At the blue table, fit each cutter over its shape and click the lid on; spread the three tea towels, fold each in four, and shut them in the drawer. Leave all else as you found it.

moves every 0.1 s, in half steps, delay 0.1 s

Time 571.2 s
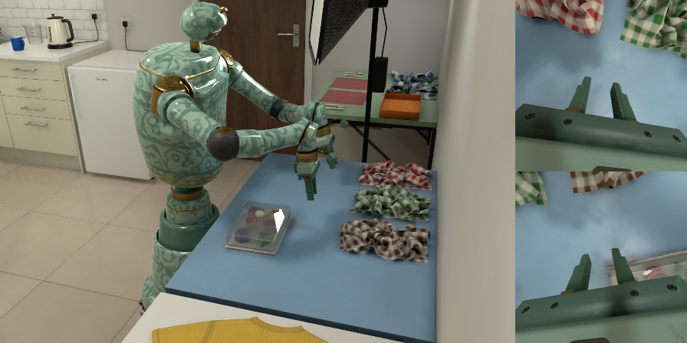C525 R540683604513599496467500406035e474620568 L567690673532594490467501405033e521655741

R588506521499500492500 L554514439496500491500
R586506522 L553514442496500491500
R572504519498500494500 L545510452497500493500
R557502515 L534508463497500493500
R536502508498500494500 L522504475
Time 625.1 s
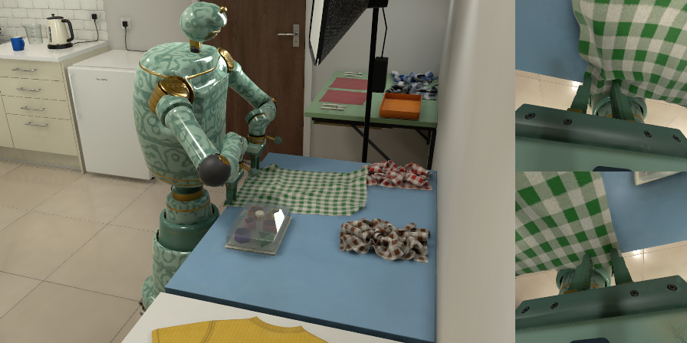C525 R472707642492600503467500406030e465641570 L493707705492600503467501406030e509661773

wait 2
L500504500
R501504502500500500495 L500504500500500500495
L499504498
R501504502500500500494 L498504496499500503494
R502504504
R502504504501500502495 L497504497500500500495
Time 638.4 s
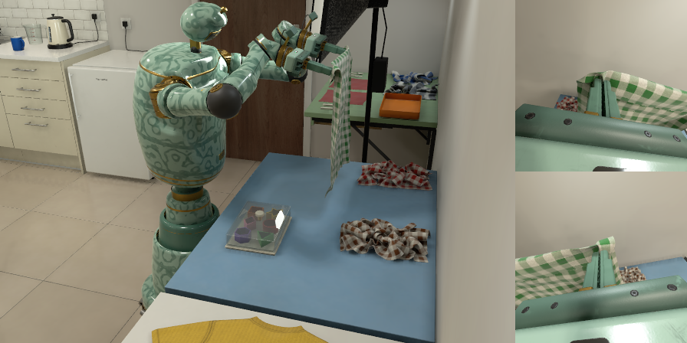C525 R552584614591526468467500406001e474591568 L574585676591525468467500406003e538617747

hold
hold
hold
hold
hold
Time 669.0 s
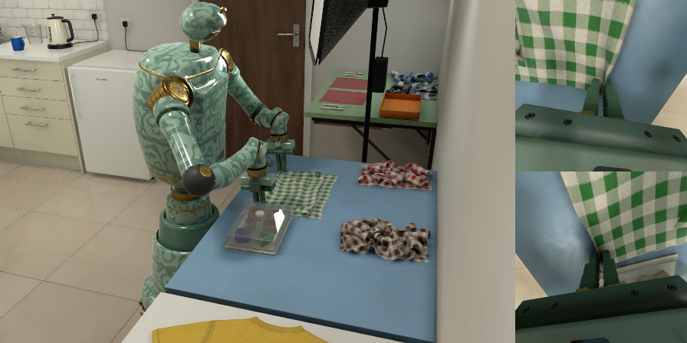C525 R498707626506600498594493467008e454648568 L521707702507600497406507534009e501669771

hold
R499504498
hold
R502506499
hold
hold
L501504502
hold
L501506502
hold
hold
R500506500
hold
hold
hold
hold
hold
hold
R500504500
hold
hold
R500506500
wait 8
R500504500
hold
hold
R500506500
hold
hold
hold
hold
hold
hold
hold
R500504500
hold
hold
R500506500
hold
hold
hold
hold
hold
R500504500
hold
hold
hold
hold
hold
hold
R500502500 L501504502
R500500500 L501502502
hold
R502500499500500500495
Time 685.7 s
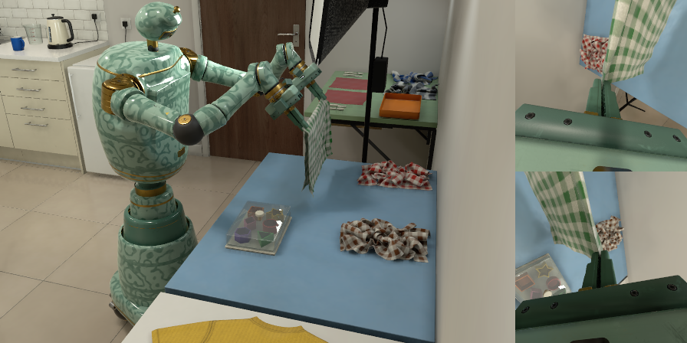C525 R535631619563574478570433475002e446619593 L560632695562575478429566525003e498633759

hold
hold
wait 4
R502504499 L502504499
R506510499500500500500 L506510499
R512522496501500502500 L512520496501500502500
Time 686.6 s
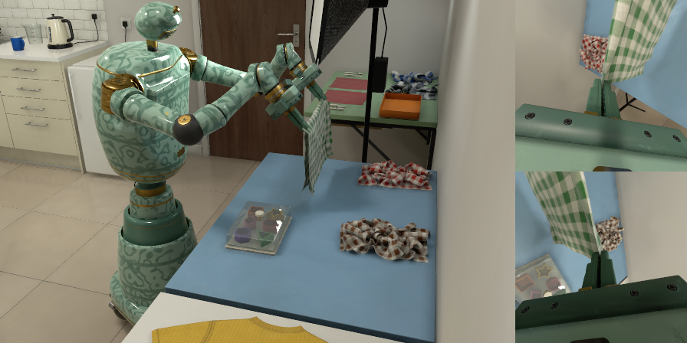C525 R535632619563574478570433475002e446619593 L560633695562575478429566525003e498633759

R515532495 L517530494
R515540495500500504500 L517540494501500502500
R512544496501500506500 L513544496502500504500
R498546501502500508500 L498546501502500508500
R483546506503500510500 L481544507503500510500
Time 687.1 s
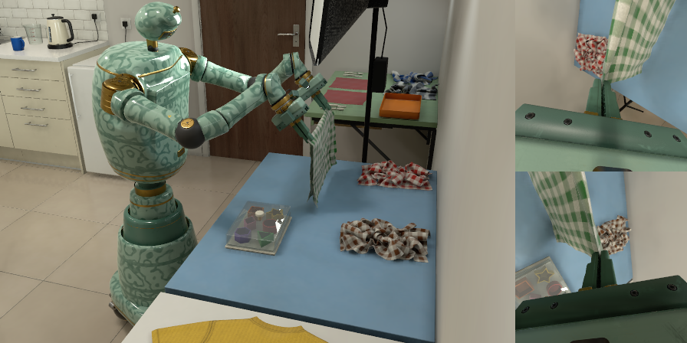C525 R539642618560577479573437474002e447622595 L564643694560577479427563526003e497635758

R468542512504500512500 L468540512504500512500
R460536513505500511500 L460534513504500512500
R454532514504500509500 L454532516504500512500
R452528515503500510500 L453530517504500509500
R452528515503500510500 L453530517504500509500
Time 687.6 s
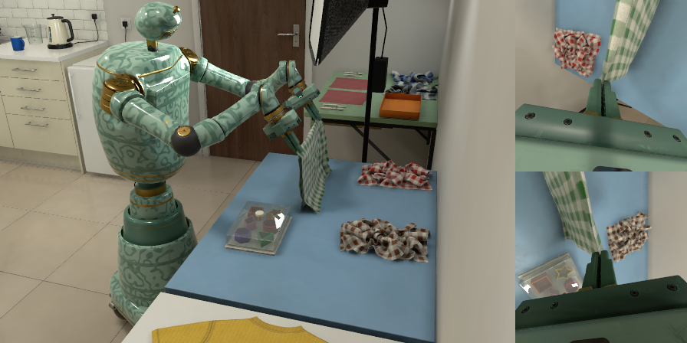C525 R529653622552583482579445472002e444628593 L554654698552584482421555527003e495641762

R454532514503500510500 L454532516503500510500
R456534515503500510500 L458534514503500510500
R458536514502500508500 L458536514504500507500
R458538514502500508500 L460538513504500507500
R458538514502500508500 L461538515502500508500
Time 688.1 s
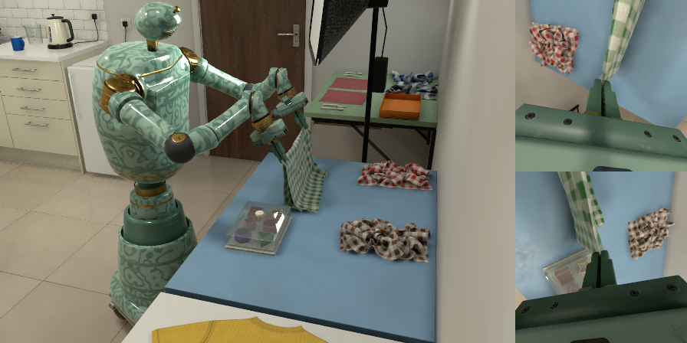C525 R517662626546588484583452471002e439632590 L542663702546588484417548529003e491646769

R460538513504500507500 L460538513502500508500
R460538513503500505500 L460538513503500505500e479524517
R462538513501500506500 L462538513503500505500
R462538513501500506500 L462538513
R462538513 L462540513500500504500
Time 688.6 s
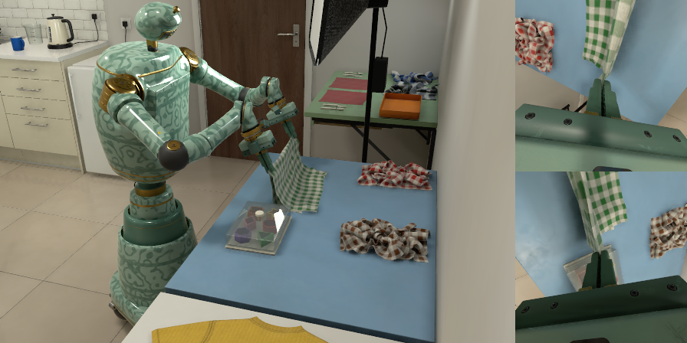C525 R507673630540590486585457470002e434637588 L532674705541590486415543530003e486651774

R460538513502500504500 L462540513501500506500
R460538513503500505500 L462538513503500505500
R462540513503500505500 L462538514502500504500
R462540513502500504500 L462540514502500504500
R462538513500500504500 L462540513503500505500
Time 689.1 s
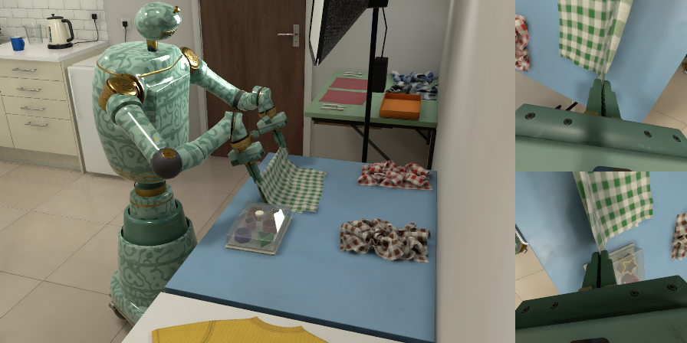C525 R496684633537592487587461469002e429642586 L521685709537592487413540530003e480656781

R462540513501500506500 L462540513
R462540513 L464540513500500504500
R462540513502500504500 L463540512500500504500
R463538512 L462540513502500504500
R463540512502500504500 L462540514502500504500e468516516
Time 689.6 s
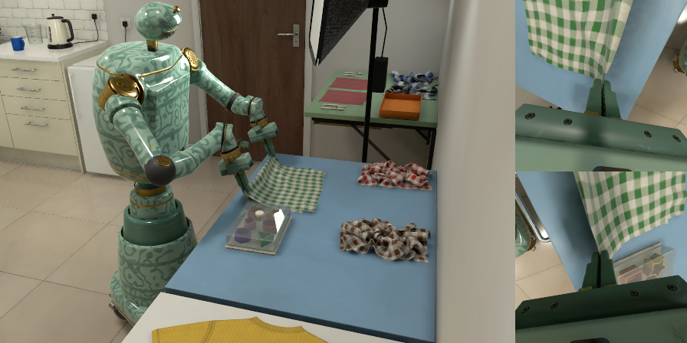C525 R486695637534593488588464469002e423648586 L511696713534593488412536531003e473660786

R463538512 L464538513
R468530512 L470530511501500502500
R473522509 L473522509
R481514507 L481514507
R488508504501500502500 L488508504
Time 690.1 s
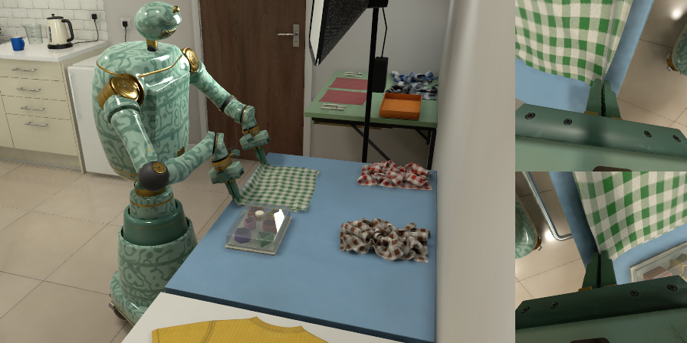C525 R477704640533594489588465469002e418653587 L503705716532594489411534531003e466663790

R495502503
R498500501 L498502501
hold
hold
R499500498500500500510 L498502501500500500510
R498500496500500500514 L499502503500500500513
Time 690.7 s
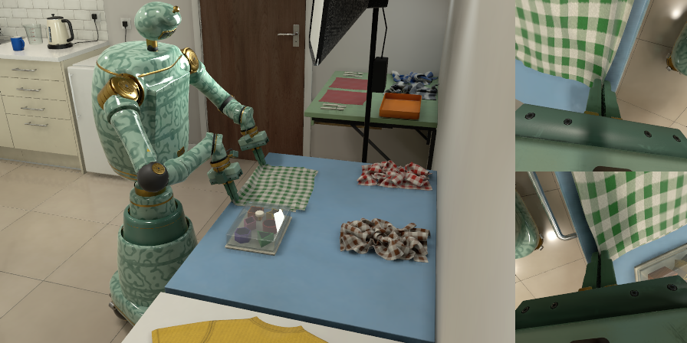C525 R476705640532594489589466469002e417653587 L502705716533594489411534531003e465663791

R498500496 L500500504
R497498495 L504498507
R496498487 L504498513
R493496481 L505496520
R492496479 L506494521
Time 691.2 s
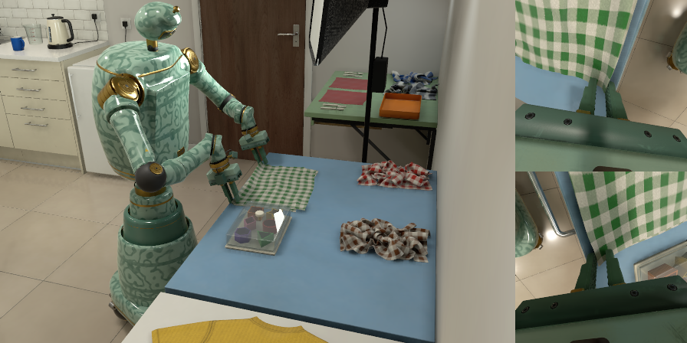C525 R476705638532594489589466469016e416653585 L502706718532594489411534531016e465662793

R491494478500500500503 L507494523500500500503
R493484481 L506486521
R496476487 L505476515
R497484495 L503482510
hold
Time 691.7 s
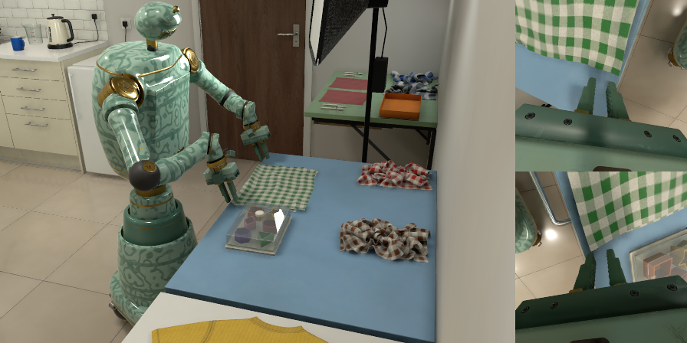C525 R474701633532594489589466469019e413649581 L504702724533594489411534531019e465658798

hold
R500498500
L500498500
hold
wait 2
R493496504498500496500 L501496502
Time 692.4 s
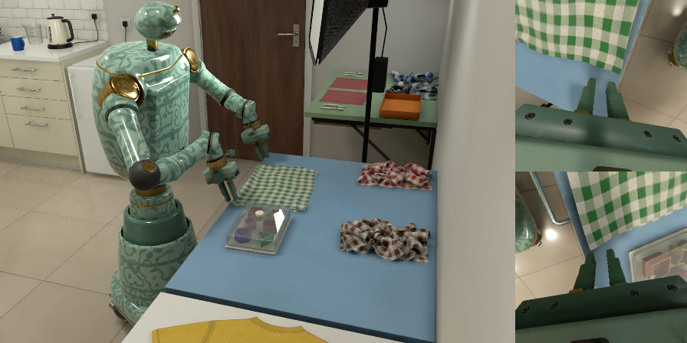C525 R474701633532594489589466469019e413649581 L504701724532594489411534531019e465658798

R487492509499500494503 L503492501
R479486515500500487500 L507484501
R471484522502502481503 L511478504
R466494530506502477500 L513472504
R467508537507502474503 L516468501500500500503
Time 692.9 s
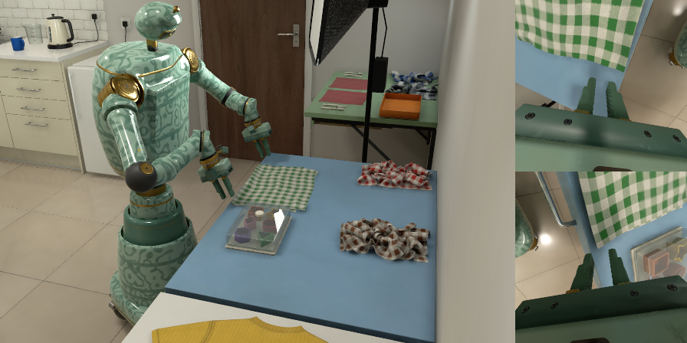C525 R470698636541591489585458468025e409651581 L506698724532594489411534531019e467656798

R471518539509504473500 L518468500501500502500
R474524542509502473500 L520470499502500504500
R480530541508496476500 L521472498502500504500
R488536538508492476504 L521472496502500504503
R496542536507486479500 L521470496501500506500
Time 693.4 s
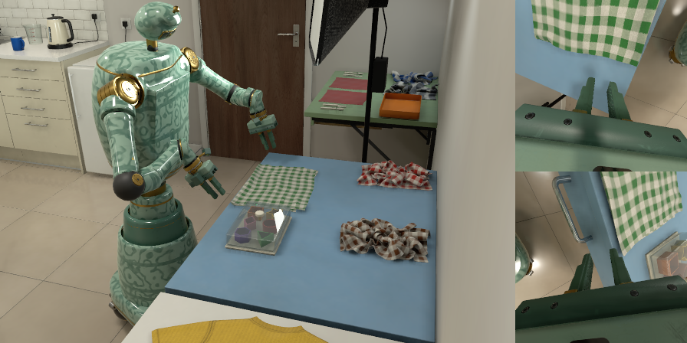C525 R462704647561579495572441464028e399659584 L511690724530595490411532531022e472653797

R501548533504480480500 L521470496
R505550533502478481500 L521472498502500504500
R505550533503478483500 L519472497502500504503
R505542527504482485500e510506506 L517476498502500504500
R504532521503486487500e509504504 L513482498502500504500
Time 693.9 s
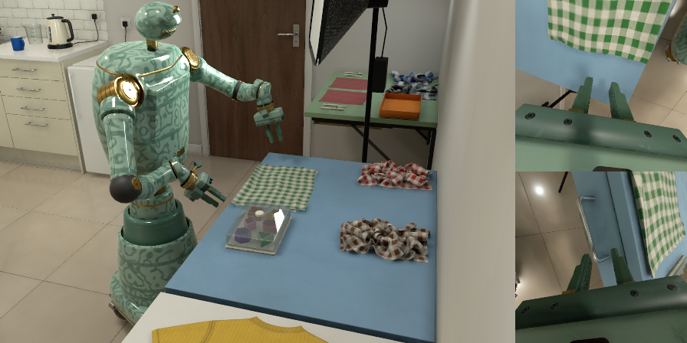C525 R462715656574567508566430472032e396662586 L517683723527596491409528532028e478648793

R503522514501490493500 L508488498
R502512508501494497500 L504490500
L502496499
R500500500
R500500500
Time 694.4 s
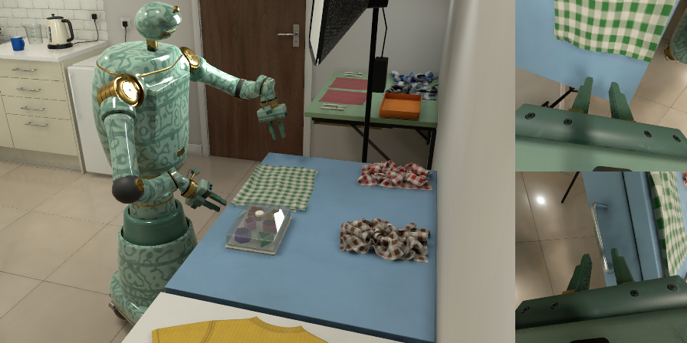C525 R463722661577561517563426478032e397663587 L519679723525597491409526532028e481646792

hold
hold
R503502501
R507504501
R513508503501500497500
R515512504
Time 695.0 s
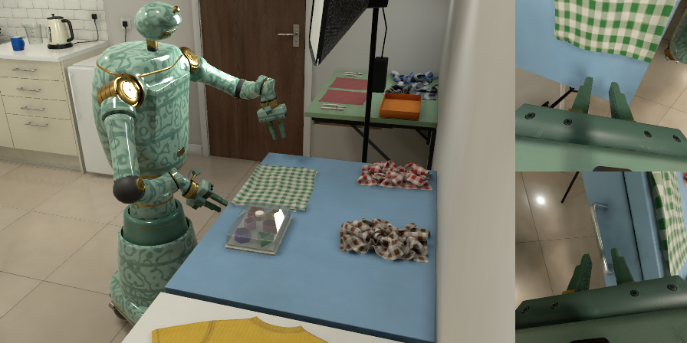C525 R464723661578561517563426478032e398663588 L519679723525596491409526532028e481646792

R521514505500498500500
R523516506
R523518506
R522518504500500500497
R521514505500500500497
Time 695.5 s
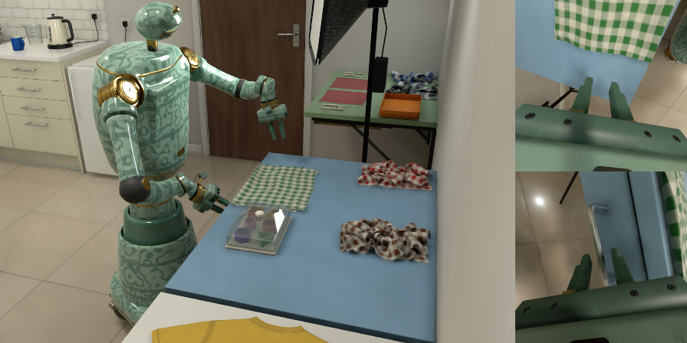C525 R470728662578560518563425478032e401665591 L519679723525596491409526532028e481646792

R515510504
R510508502
R505504502
hold
hold
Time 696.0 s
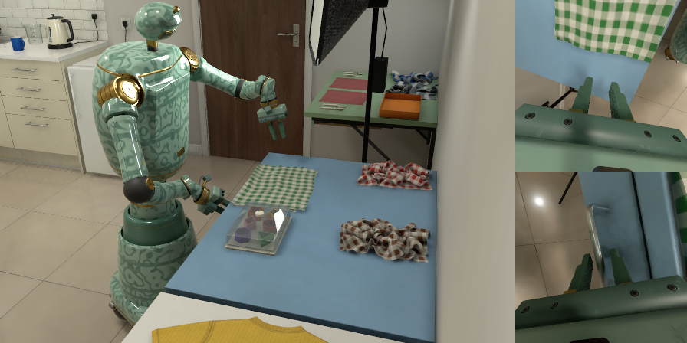C525 R473730663578560518563425478029e404666593 L519679723525596491409526532028e481646792

hold
R499500498502500499495
hold
R500500500500500500500
R500498500500500500495
hold
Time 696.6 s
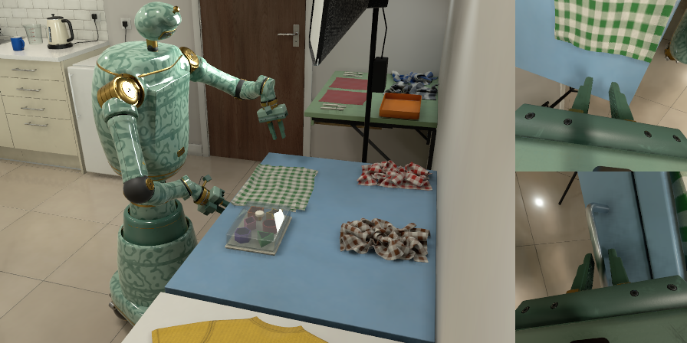C525 R473730663578560518563425478019e404666593 L519679723525596491409526532028e481646792

R498498501500500500495
hold
R500500500500500500496
R500500500
R500498500500500500497
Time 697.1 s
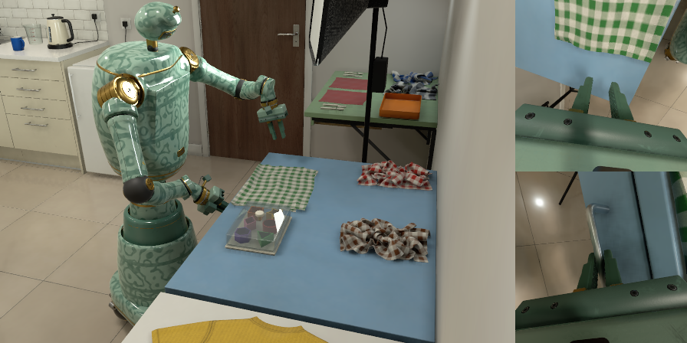C525 R473730663578560518563425478012e404666593 L519679723525596491409526532028e481646792

hold
R500498500500500500497
R500498500500502500497
R502498499502502499497
R500498500502500499505
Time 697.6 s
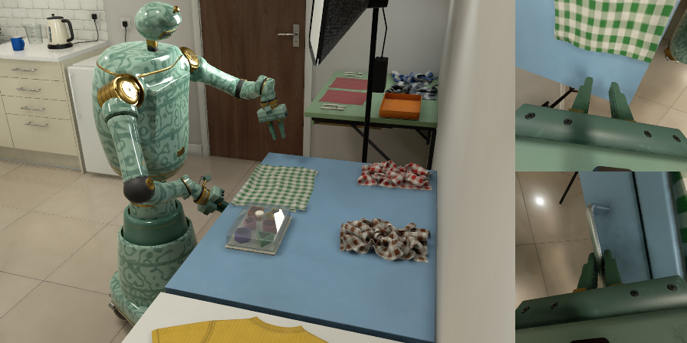C525 R473730663577561518563426479012e404666593 L519679723525596491409526532028e481646792

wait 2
Re490506503
R501498502e466518508
Re445526516
Re440528523
R503498501e440526528
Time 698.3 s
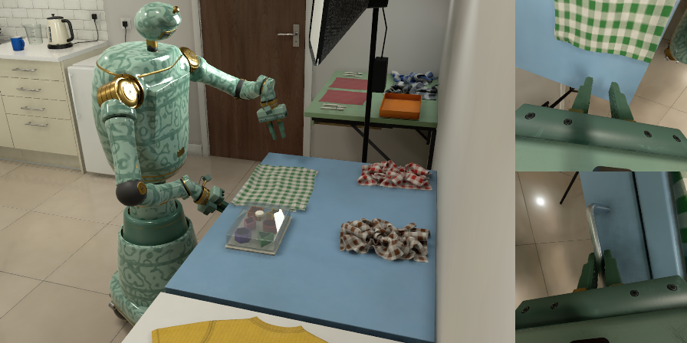C525 R473730663577561518564426479012e397669595 L519679723525596491409526532028e481647792

R503498501501502497500e442526531
Re445526537
Re445524541
Re454520539
R499498503
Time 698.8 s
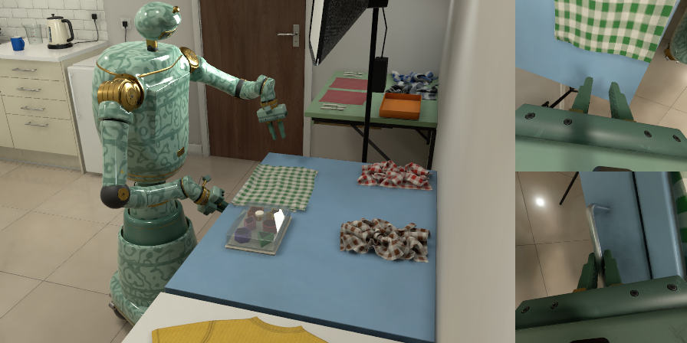C525 R473730663577561519563425479012e382675603 L519679723525596491409526532028e481646792

R495498503
R491498504503502501500
R486498507 L498498501
R482498509
R478498509
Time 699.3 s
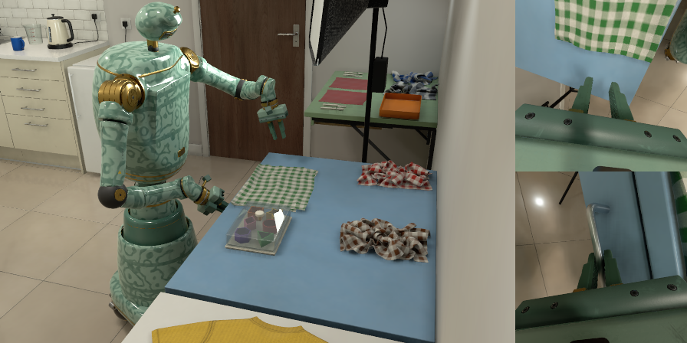C525 R473730663578560518563425479012e379676605 L520680723525597491409526532028e481646792

R472498512504502503500
R472498512
R474498511
R474498511504500503500
R472498512
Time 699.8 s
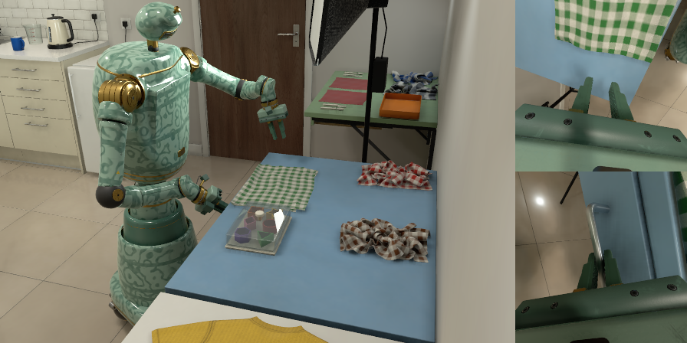C525 R470730664577561517563426478012e377677606 L520680723525597491409526532028e481646792

R471498513504502503500
R472498512
R474498511504500503500
R472498512
R471498513504500503500
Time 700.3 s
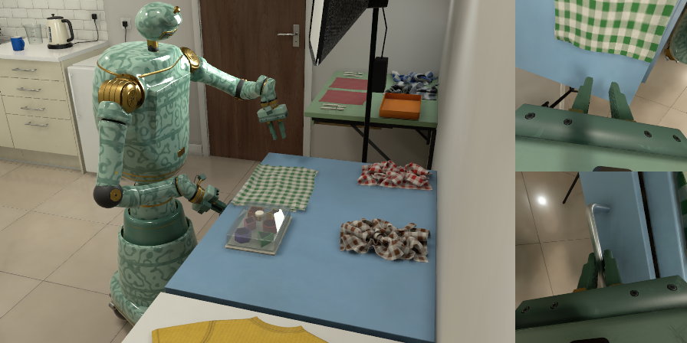C525 R467730665577562517564427478012e375677606 L520680723525597491409526532028e481646792

R472498512504500504500
R472498512
R472498512
R472498512505500502500
R472498512506500504500
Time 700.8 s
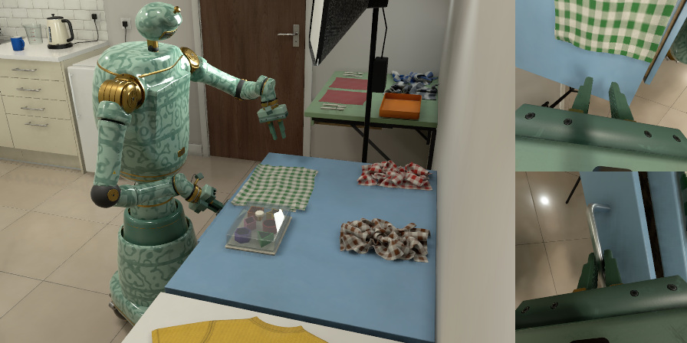C525 R464730666576563518565428478012e373676607 L520680723525597491409526532028e481646792

R472498512504500504500
R472498512504502504500
R472498512
R472498512
R472498512504500504500
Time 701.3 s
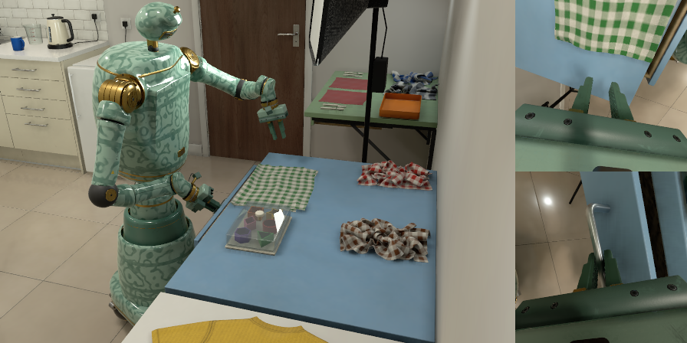C525 R461730667574564518567429477012e371676607 L520680723525597491409526532028e481646792

R472498512
R472498512
R471498513504500504500
R472498512
R472498512504500504500
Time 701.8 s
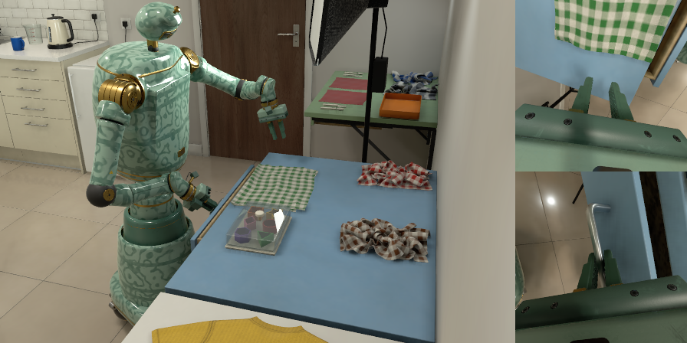C525 R458730668573566519569431477012e370676607 L520680723525597491409526532028e481646792

R472498512
R472498512
R472498512504500504500
R472498512
R472498512504500504500
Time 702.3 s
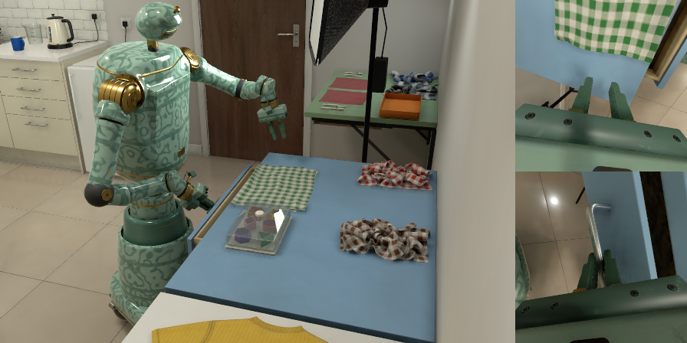C525 R455730669571567519570433476012e368675607 L520680723525597491409526532028e481646792

R471498513
R472498512
R472498512504502504500
R472498512
R472498512504500504500
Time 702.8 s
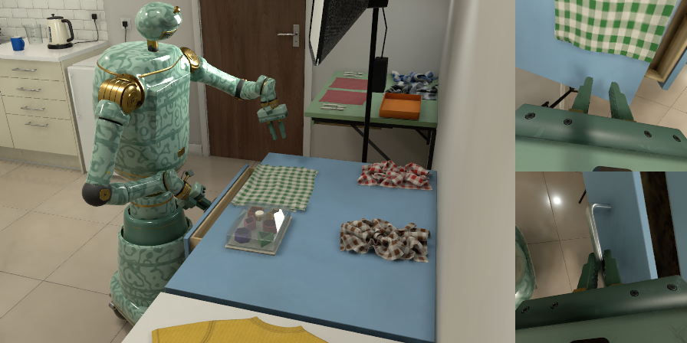C525 R452731670570569519571434476012e366675607 L520680723525597491409526532028e481646792

R472498512
R472498512506500504500
R472498512
R472498512504500504500
R471498510
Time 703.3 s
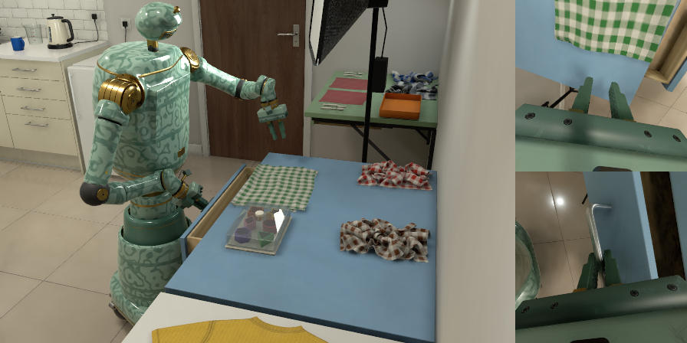C525 R449731671569570520572436475012e365675607 L520680723525597491409526532028e481646792

R471498510504502504500
R471498510504502504500
R472498512
R472500512504500504500
R472500512
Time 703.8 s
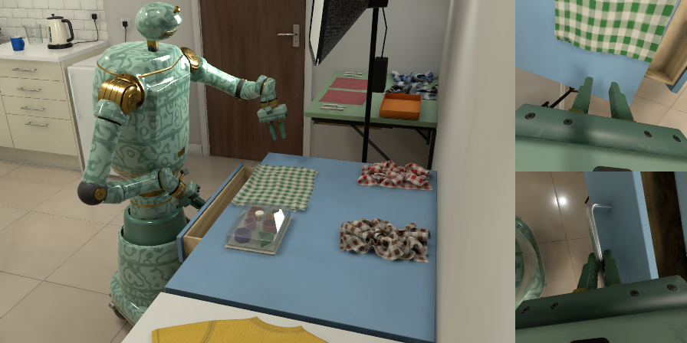C525 R446731672568571521574437475012e363674608 L520680723525597491409526532028e481646792

R471500510504502504500
R471500510504502504500
R471500510504502504500
R471500510504500504500
R471500510504500504500
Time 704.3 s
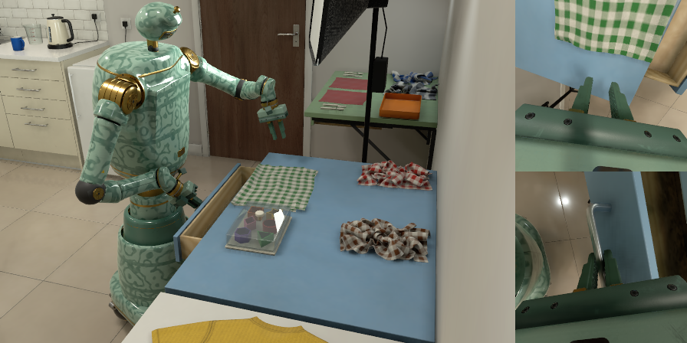C525 R443731673566572521575439474012e361674608 L520680723525597491409526532028e481646792

R471500510504502504500
R471500510504502504500
R471500510504502504500
R471500510
R471500510504500504500
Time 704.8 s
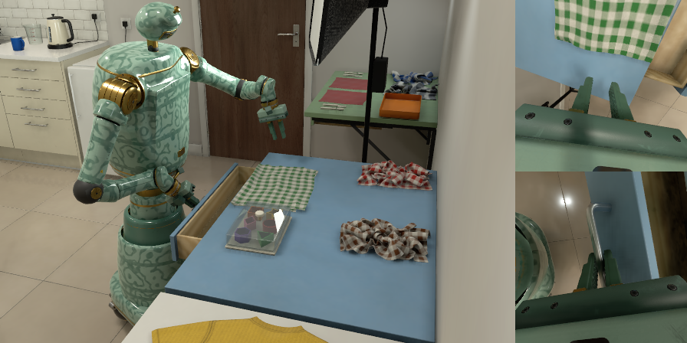C525 R440731674565573522576440473012e359673608 L520680723525597491409526532028e481646792

R471500510
R471500510504502504500
R471500510
R471500510503502505500
R470500511
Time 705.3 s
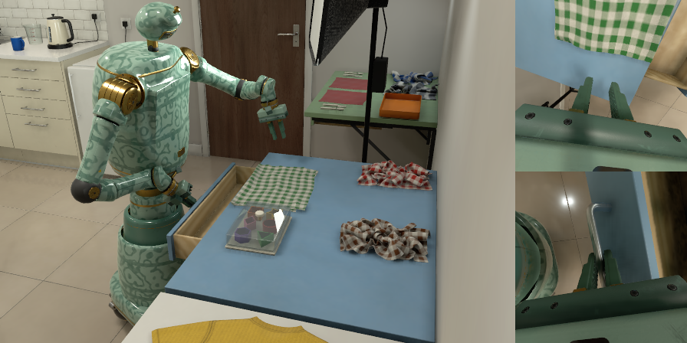C525 R437731675564574522577442473012e358673608 L520680723525597491409526532028e481646792

R470500511504500504500
R471500510
R471500510504502504500
R471500510
R471500510
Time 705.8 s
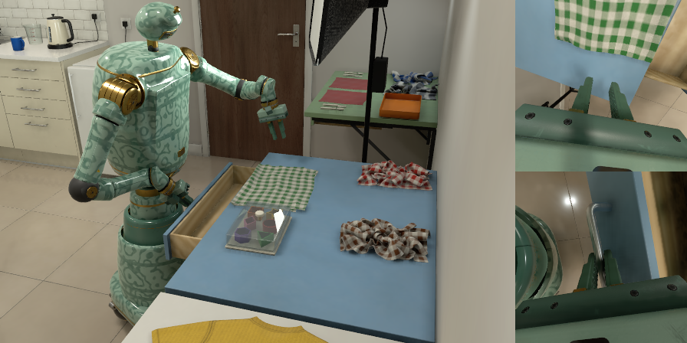C525 R434731676562575522578443473012e356672609 L520680723525597491409526532028e481646792

R471500510504500504500
R471500510
R471500510504502504500
R471500510
R471500510
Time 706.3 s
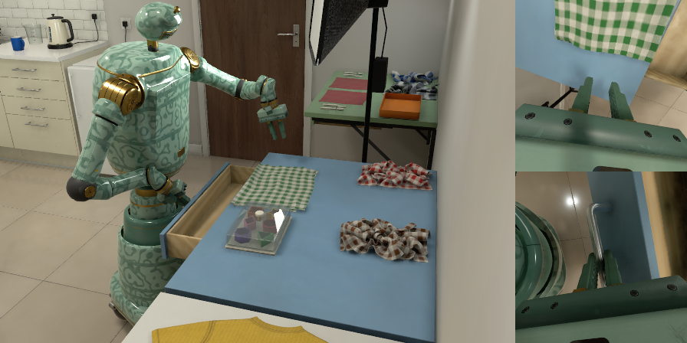C525 R431731678562575523578444473012e354671609 L520680723525597491409526532028e481646792

R471500510503502505500
R471500510
R471500510
R471500510504500504500
R471500510
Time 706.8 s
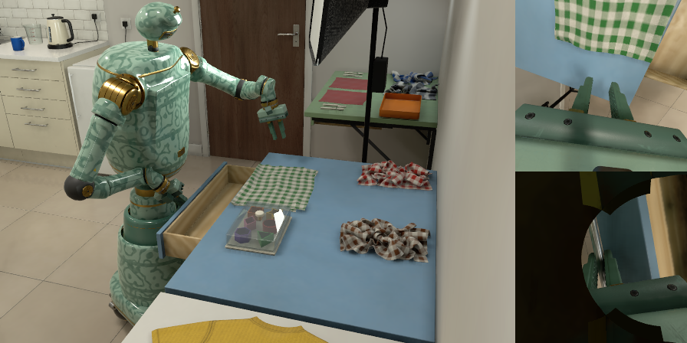C525 R428731679561576523579445473012e352671610 L520680723525597491409526532028e481646792

R471500510504502504500
R471500510e494494496
R473500509
R473500509
R470500511504502504500
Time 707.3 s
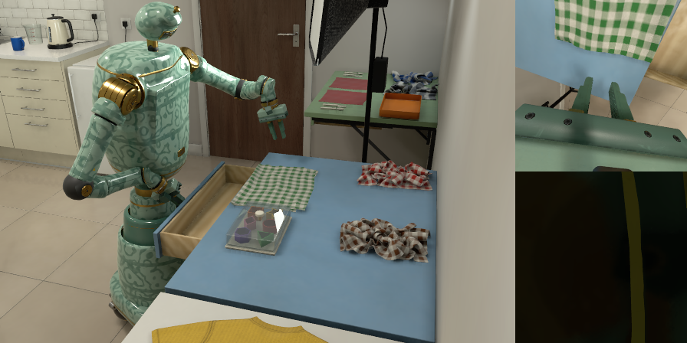C525 R425731680560577523580446472012e351670610 L520680723525597491409526532028e481646792

R470500511
R471500510503500505500
R471500510
R473500509504502504500
R475500508
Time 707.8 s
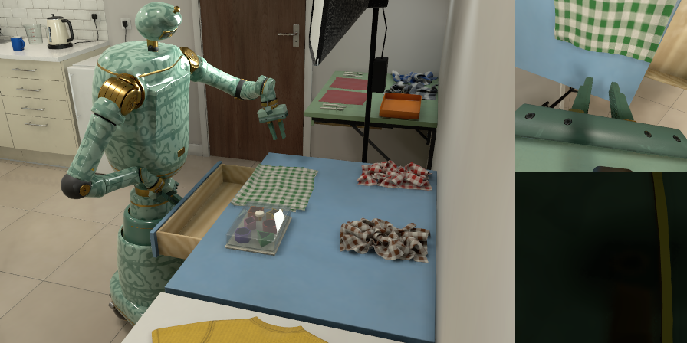C525 R422731681559577524580447472012e350669610 L520680723525597491409526532028e481646792

R478502509
hold
R481502507
hold
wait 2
B498500500
